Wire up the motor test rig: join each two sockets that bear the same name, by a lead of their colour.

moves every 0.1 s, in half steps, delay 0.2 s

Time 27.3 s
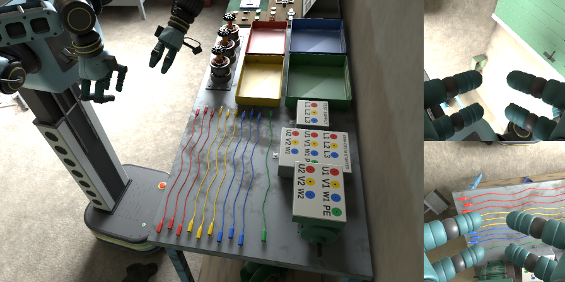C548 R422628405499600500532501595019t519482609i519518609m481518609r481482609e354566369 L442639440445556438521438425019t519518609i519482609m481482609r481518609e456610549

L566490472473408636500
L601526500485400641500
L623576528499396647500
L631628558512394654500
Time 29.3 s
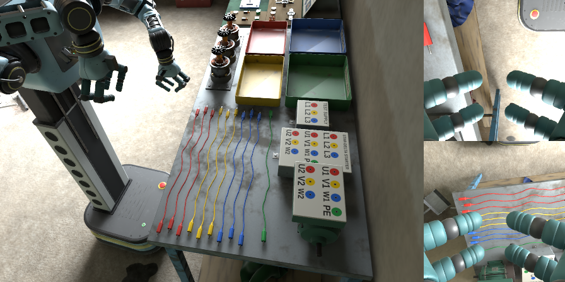C548 R422628405499600500532501595019t519482609i519518609m481518609r481482609e355566369 L439709508504600496405505532019t519518609i519482609m481482609r481518609e410655582

hold
L496498501
hold
hold
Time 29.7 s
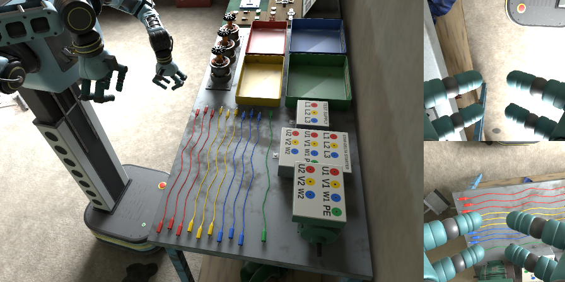C548 R422628405499600500532501595019t519482609i519518609m481518609r481482609e355566369 L437709511500600500404500529019t519518609i519482609m481482609r481518609e410655582

L498500501
R498502504504498499500
R501510510511494498500e498504494
R507520520524490495500e494510490
R514530531539486490500e490518485
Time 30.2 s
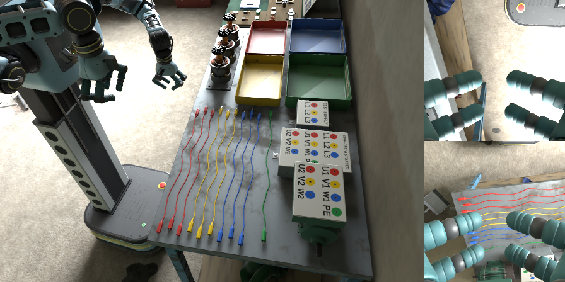C548 R422628406500600501531499595019t519482609i519518609m481518609r481482609e355566369 L437709511500600500404500529019t519518609i519482609m481482609r481518609e410655582

R524536540554482479500e486528478
R535536546566482469500e481536472
R549532544572486455500e477544467
R564526534572496442500e473556463
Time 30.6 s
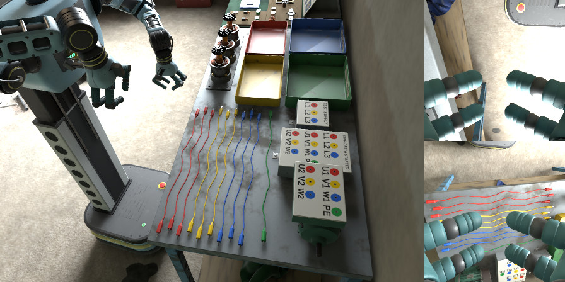C548 R426634413507595530520469593019t519482609i519518609m481518609r481482609e353570366 L437709511500600500404500529019t519518609i519482609m481482609r481518609e410655582

R579524511567512431500e469564461
R589528478556532424500e466572461
R591546437539554423500e463578463
R577576393516574433500e461584468
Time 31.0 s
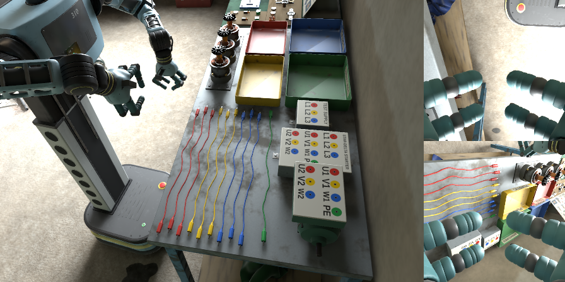C548 R437638418533571562504433574019t519482609i519518609m481518609r481482609e350577361 L437709511500600500404500529019t519518609i519482609m481482609r481518609e410655582

R543620358490588455500
R495668342467592486500e460588479
R438708350452588521500e463588485
R393718378460586551500e467598492
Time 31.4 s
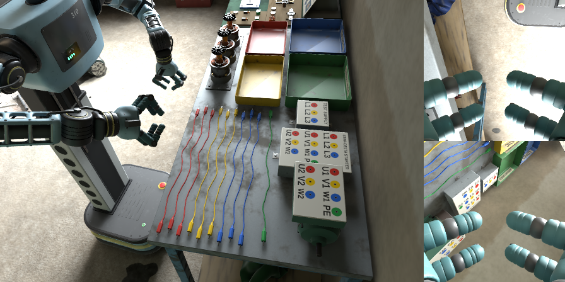C548 R451652400577545544507425566019t519482609i519518609m481518609r481482609e344592355 L437709511500600500404500529019t519518609i519482609m481482609r481518609e410655582

R388684417495596561500
R406632460533610553500
R424596495555616542500
R429576525560610538500
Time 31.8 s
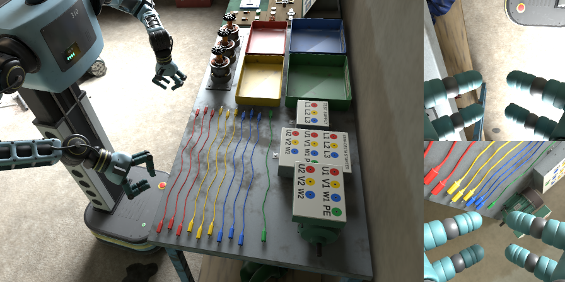C548 R438686378574567494557442558019t519482609i519518609m481518609r481482609e337609353 L437709510500600500404500529019t519518609i519482609m481482609r481518609e410655582

R430564548556596539500
R435550559549578537500
R442538564542562535500e503594537
R454524559533546529500e503576534
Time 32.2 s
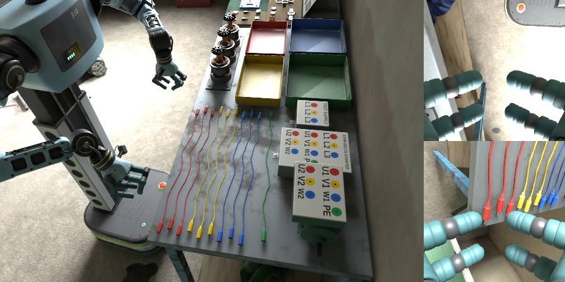C548 R424701382543588482588454486019t519482609i519518609m481518609r481482609e333636358 L437709511500600500404500529019t519518609i519482609m481482609r481518609e410655582

R464516547525532523500e504558529
R477508531515520514500
R488502516507510508500
hold
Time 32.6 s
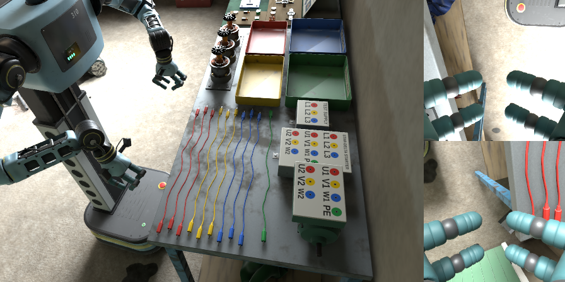C548 R417704390527596489587470461019t519482609i519518609m481518609r481482609e333645362 L437709511500600500404500529019t519518609i519482609m481482609r481518609e410655582

hold
hold
hold
B506495503
B516487508
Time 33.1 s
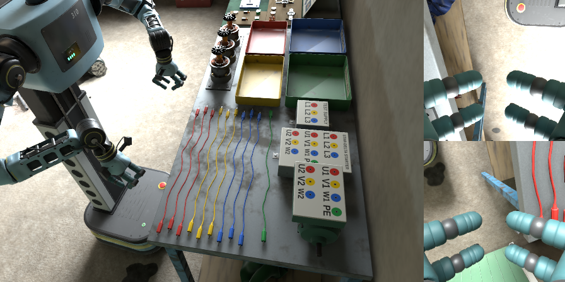C548 R416704391525596490587473459019t519482609i519518609m481518609r481482609e334648364 L437709511500600500404500529019t519518609i519482609m481482609r481518609e410655582

B528478513
B537471517
B545466520
B548463521
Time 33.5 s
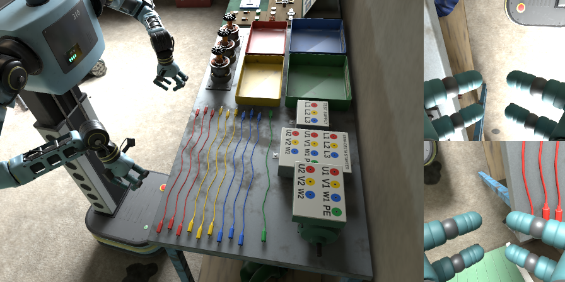C548 R423704385525596490588473461019t519482609i519518609m481518609r481482609e345647352 L441709505501600499404501527019t519518609i519482609m481482609r481518609e414655573

B548463522
B545465521
B539470518
B530477514
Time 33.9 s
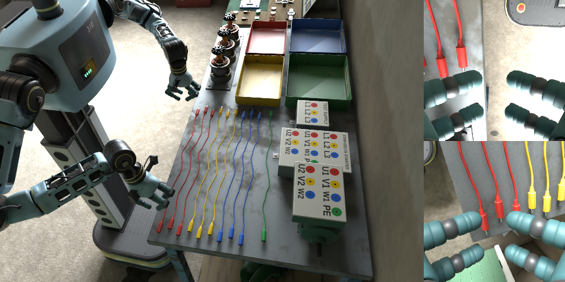C548 R445705368526596492590473467019t519482609i519518609m481518609r481482609e368648331 L455709488500600500402500520019t519518609i519482609m481482609r481518609e422655555

B519485509
B508493504
hold
hold
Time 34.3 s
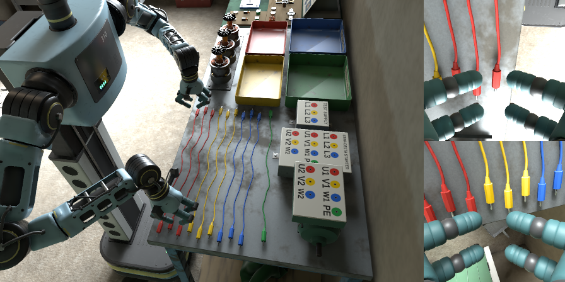C548 R457705359526596493592473470019t519482609i519518609m481518609r481482609e378647322 L463709480500600500401500517019t519518609i519482609m481482609r481518609e426655549

hold
hold
hold
hold
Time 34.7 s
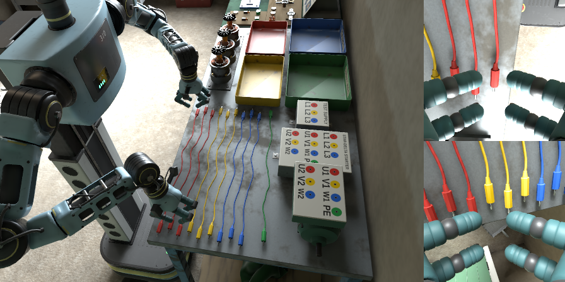C548 R456704360526596493591473470019t519482609i519518609m481518609r481482609e379648322 L462709481500600500401500517019t519518609i519482609m481482609r481518609e426655548

hold
hold
R478500511501498504500
R457504524502496509500 L497502500
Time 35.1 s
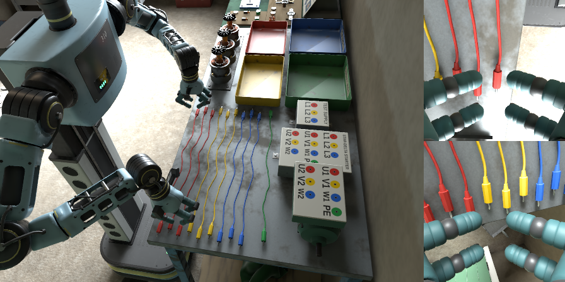C548 R457705360526596493592473470019t519482609i519518609m481518609r481482609e379648322 L463709480500600500401500517019t519518609i519482609m481482609r481518609e426655548

R432512538505492517500 L494510500
R418524546505490524500 L492518499500502500500
R421546543507486529500 L491532502
R435562535506486532500 L494542502
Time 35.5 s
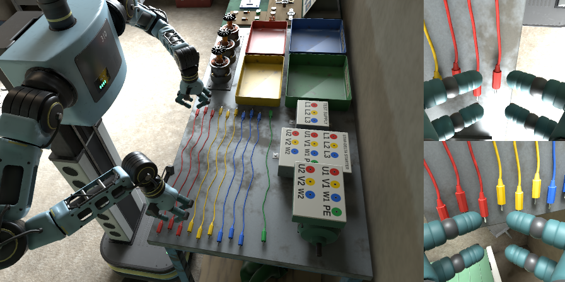C548 R451705363522597494593478472019t519482609i519518609m481518609r481482609e377646321 L463710480500600500401500517019t519518609i519482609m481482609r481518609e426655548

R459564523507488526500 L497542500
R479552513504492520500 L497536500
R491530505
L498510501
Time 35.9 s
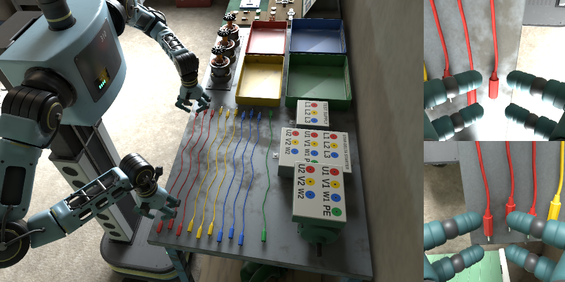C548 R439715369505600499598495478019t519482609i519518609m481518609r481482609e376650324 L462716481500600500402500518019t519518609i519482609m481482609r481518609e425656547

R497502500
R498500501
hold
R500502500 L497502500
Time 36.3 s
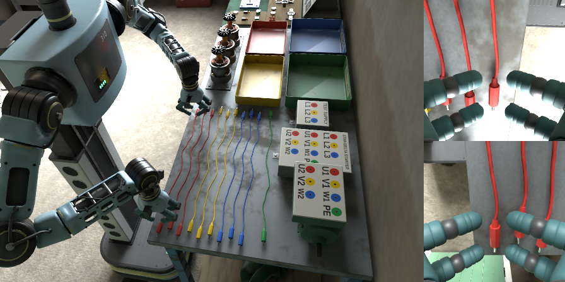C548 R438719369500600500598500480019t519482609i519518609m481518609r481482609e377652325 L462719481500600500402500518019t519518609i519482609m481482609r481518609e424657547

R500514500501502502500 L497514500500504500500
R497528500 L497526500500506500500
R496536501 L496534501500506500500
R494534502500502500500 L497532500
R494530502 L496530501
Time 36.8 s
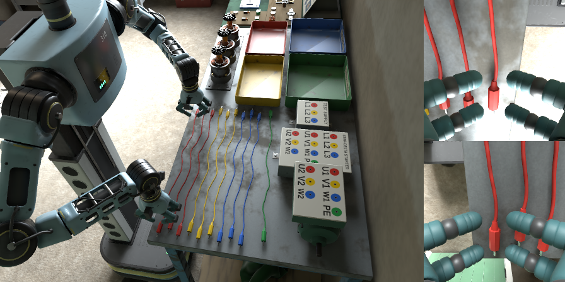C548 R438721369500600500598500479019t519482609i519518609m481518609r481482609e377653326 L461721480500600500402500519019t519518609i519482609m481482609r481518609e424657547

R493526501 L496526501
R494518502 L496518501
hold
R497506500
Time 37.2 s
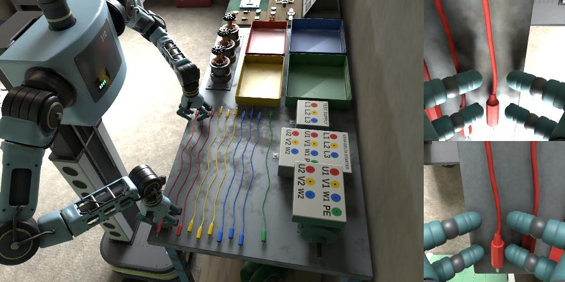C548 R437727370499600500598501478019t519482609i519518609m481518609r481482609e376655327 L461726480500600500402500521019t519518609i519482609m481482609r481518609e423659546

hold
hold
Rt500502500i500498500m500499502r500502500 Lt500498500i500502500m500502500r500498500
Rt500505500i500495500m500496501r500505500 Lt500495500i500505500m500505500r500495500
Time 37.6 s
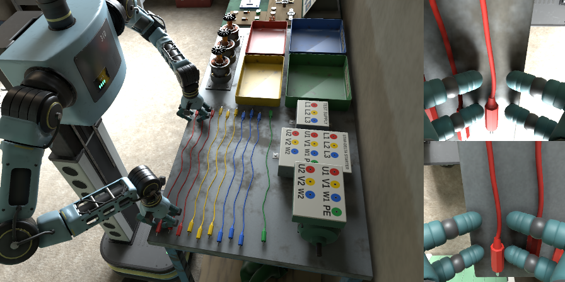C548 R437727370500600500598500478019t519482609i519518609m481517608r481482609e376655328 L461727481500600500402500521019t519517609i519482609m481482609r481518609e423659545

hold
Rt500505500i500495500m500497501r500505500 L500502500t500496501i500504501m500504501r500496501
Rt500505500i500495500m500499502r500502500 Lt500496501i500504501m500504501r500496501
Rt500505500i500495500m500502502r500499500 Lt500496501i500504501m500499501r500501501
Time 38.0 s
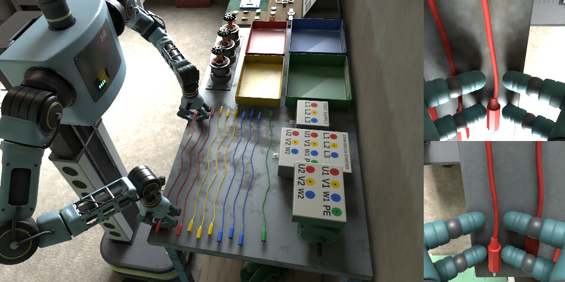C548 R437727370500600500598500478012t519486609i519514609m481513607r481486609e376655328 L461727481500600500402500521011t519513608i519486608m481486609r481514608e423659545

R500504500t500505500i500495500 Lt500495500i500505500m500499500r500501500
Rt500505500i500495500r500499500 Lt500495500i500505500
Rt500505500i500495500 Lt500495500i500505500
Rt500505500i500495500 Lt500495500i500505500
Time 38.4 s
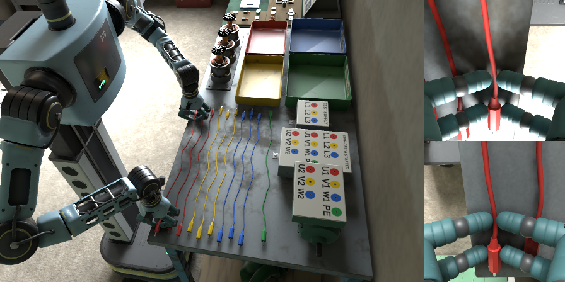C548 R437727370500600499598500478001t519492609i519509609m481513607r481486609e376655328 L461727481500600500402500521002t519508609i519490609m481487609r481514609e423659545

Rt500501499i500497498m500499500r500502499 Lt500499499i500501499m500501499r500499499
Rt500504496i500493495m500494497r500507496 Lt500497497i500505496m500506497r500494497
Rt500506494i500490492m500491495r500510494 Lt500495495i500509493m500509494r500491494
R498504501500500500500m500492496r500510494 Lt500493495i500511493m500510494r500490494
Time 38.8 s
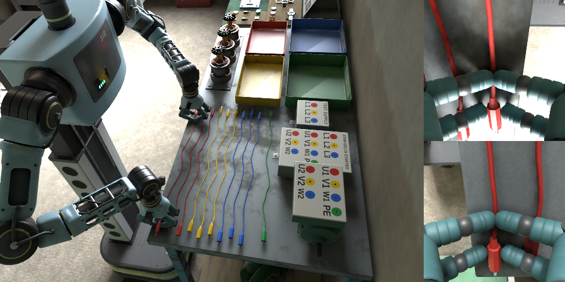C548 R437727370500600500598500478000t519494610i519508610m481514608r481486609e376655327 L461727481500600500402500521000t519506610i519492610m481486609r481514609e423659546

Ri500490493 Li500510493
R497496500 L500496500t500494496
R499488498 L500486500
R500470500 L500470500
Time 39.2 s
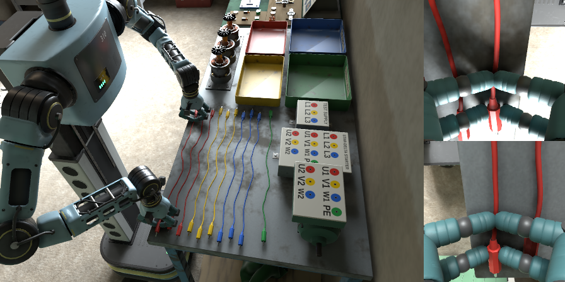C548 R437727370501600500598499478000t519494609i519507609m481511606r481488608e376655327 L461727481500600500402500521000t519505608i519493608m481488608r481512608e423659546

R498454501 L500454500
R497458500 L498458501
R497474500 L497474500
hold
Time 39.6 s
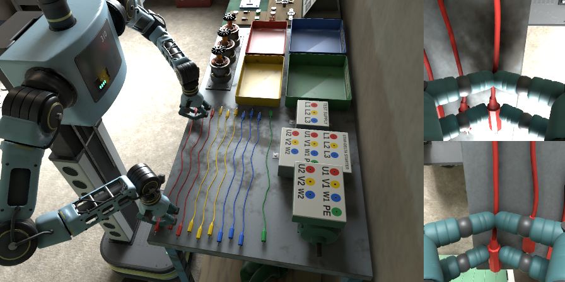C548 R437723370500600500598500478000t519494609i519507609m481511607r481488608e376654326 L461723480500600500402500521000t519506609i519493609m481488608r481512608e423658546

L498496501
L498498501
hold
hold
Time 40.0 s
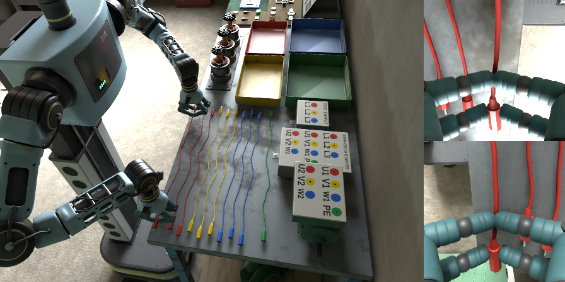C548 R437720370500600500598500478000t519494609i519507609m481511607r481488608e376652325 L461720480500600500402500521000t519505608i519493609m481488608r481512608e424657547

R505482506502502499500t500507495i500489492m500491494r500510493 L509486498497500500500t500493495i500511492m500510493r500490493
R516464512506504495500t500509493i500486489m500488492r500513490 L522470494492496497500t500491493i500514488m500514490r500487490
R531442521511510488500t500510492i500485488m500488491r500514489 L540452491483490493500i500515488
R542428524518516481500m500488491 L550440488474484488500r500487490
R553420528523520477500 L561432484468480485500
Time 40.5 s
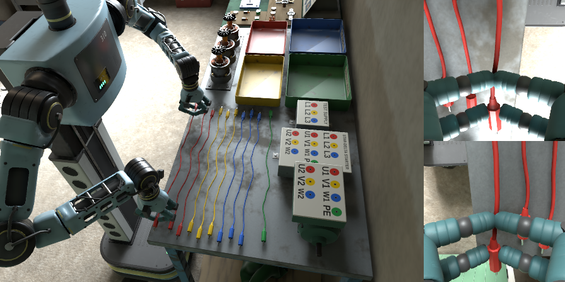C548 R438718371501600501597499477000t519494608i519507608m481511607r481488608e376652325 L462718480501600498402501520000t519505608i519493609m481488608r481511608e424656547

R559420528524522476500 L564430479467478484500
R566422530524522476500 L567432476467478484500
R570426529523524475500 L568436472467478484500
R573430529523526475500 L571438469467476484500
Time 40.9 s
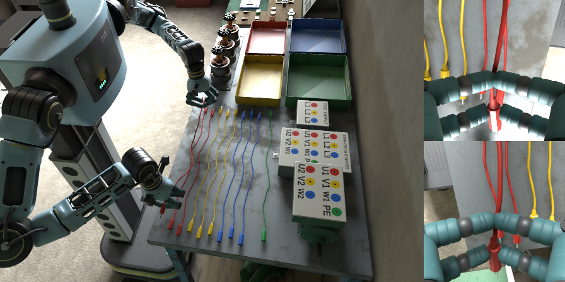C548 R447705375513598512594492467000t519495608i519507608m481511607r481488608e377651324 L473707477509598483401511508000t519505608i519493609m481489608r481511608e425652550

R578432528523528475500 L572442467467474484500
R580436528524528476500 L572444467467472484500
R582440527523528477500 L570448465469472482500
R582446527521528476500 L569452464470474484500
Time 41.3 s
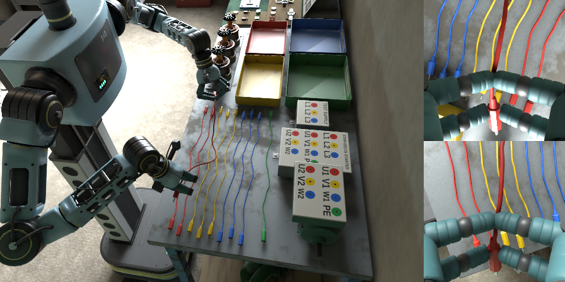C548 R460692381530593522586484451000t519495608i519507608m481511607r481488608e381656327 L485696472522592467402520491000t519505608i519493609m481489608r481511608e426653550

R579452524520528477500 L566458463473476484500
R564462518515524481500 L552468471478480487500
R546474513511518485500 L535476480484484490500
R522486507 L518486487
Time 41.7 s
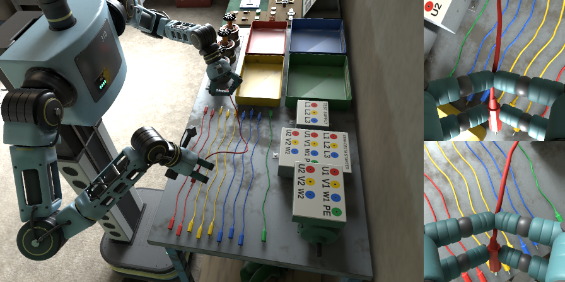C548 R475682386545585528574482435000t519495608i519507608m481511607r481488608e389663333 L498687466536582456407525472000t519505608i519493609m481489608r481511608e428658545

L506494495
hold
hold
hold
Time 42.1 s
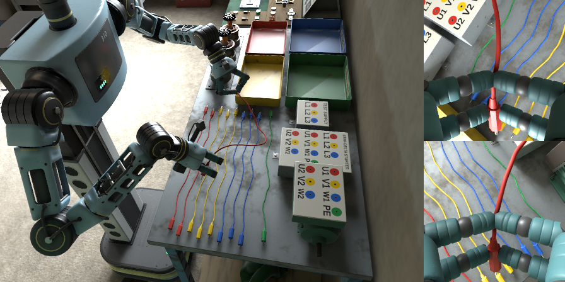C548 R481679387553580528568481429000t519495608i519507608m481511607r481488608e392666336 L504684463542577453411527464000t519505608i519493609m481489608r481511608e428661542

hold
B502500503
B511499513
B524497529
